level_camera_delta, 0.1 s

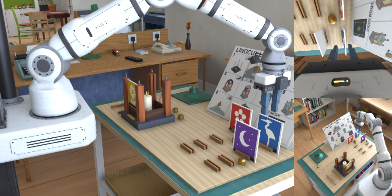R 377 400 997, 0 100 0, 87 0 49, 34. Base. Camera 1368, -1 33 94, 100 3 0

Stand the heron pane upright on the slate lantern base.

R500510500500501500500
